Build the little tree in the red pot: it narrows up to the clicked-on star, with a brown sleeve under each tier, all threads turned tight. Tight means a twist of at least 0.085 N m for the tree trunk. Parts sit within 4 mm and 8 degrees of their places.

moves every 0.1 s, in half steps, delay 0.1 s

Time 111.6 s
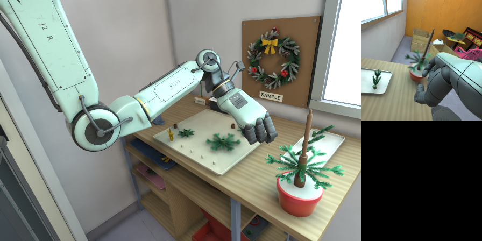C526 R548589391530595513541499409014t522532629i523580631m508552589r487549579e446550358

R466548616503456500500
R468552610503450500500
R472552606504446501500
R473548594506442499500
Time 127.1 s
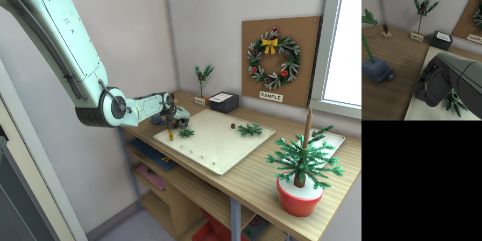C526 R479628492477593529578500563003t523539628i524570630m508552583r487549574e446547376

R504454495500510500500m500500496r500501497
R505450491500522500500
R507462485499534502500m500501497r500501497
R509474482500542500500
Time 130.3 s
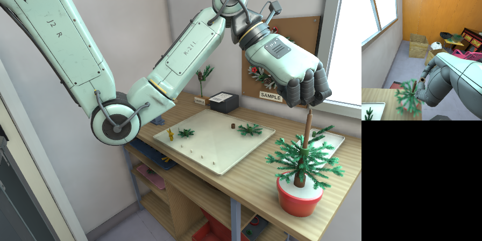C526 R563552361534593514535501406004t523539628i524570631m508554576r487551568e460548359

R500502500498502499500
R500502500
hold
hold
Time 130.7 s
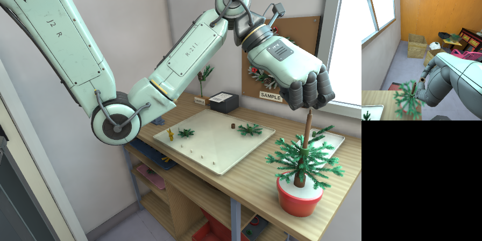C526 R563553360535593512533500406004t523539628i524570631m508554576r487551568e460548359

R517504504
R531510509
R522514508
R507516503
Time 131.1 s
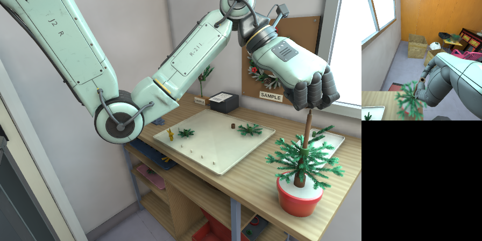C526 R567554361535593512533500406004t523539628i524570631m508554576r487551568e462547360

R500516500
R498516499
R498518499
R500516500
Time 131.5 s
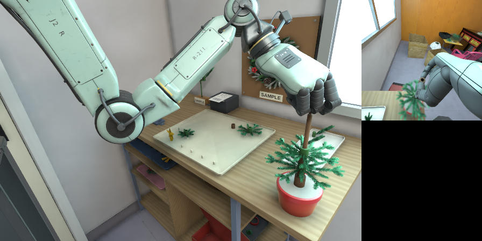C526 R568558361535593512533500406004t523539628i524570631m508554576r487551568e462547360

R500510500
R500504500
hold
hold
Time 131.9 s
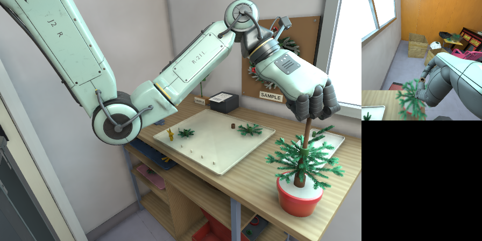C526 R568560361535593512533500406004t523539628i524570631m508554576r487551568e460547359

R500512500
R500528500
R500546500
R500560500
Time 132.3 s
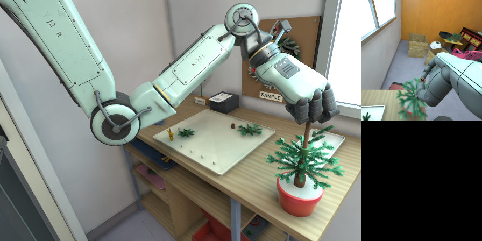C526 R568563361535593512533500406004t523539628i524570631m508554576r487551568e459548359

R500566500
R500562500
R500546500t502505499i501494497
R500530500t501504499i501496498
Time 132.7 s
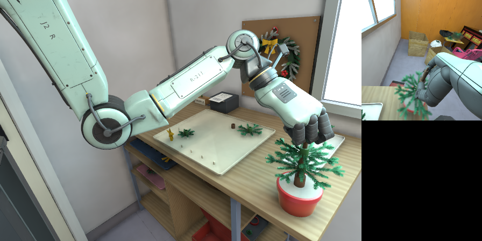C526 R568577361535593512533500406004t522539628i524570631m508554576r487551568e455549357

R498516499t500501499i500499499
Rt499500500i500501500
R500500500
Rt500499500i500501500
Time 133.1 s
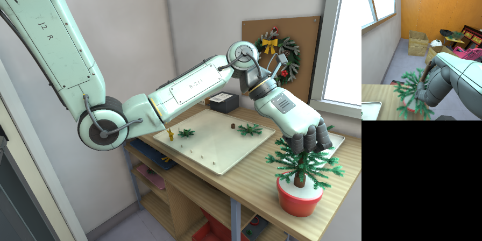C526 R568581361535593512533500406005t523538629i524570631m508554576r487551568e453549357

Ri500501500
R500500500t500496500i499503500
Rt500493500i499509499m500499504r500499503
Rt500494500i499508500m500500507r500498507
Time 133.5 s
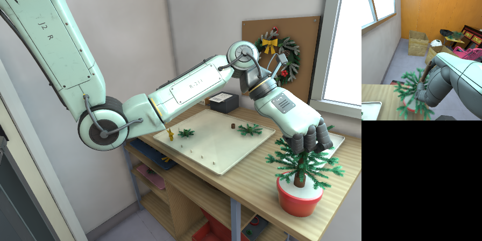C526 R568581361535593512533500406008t523536629i524572631m508554576r487551568e453549357

R496494499t500498500m500500507r500497508
R485480496t500502500m500500507r500498507
R471470495500498500500m500499506r500499505
R454468497500496500500m500499505
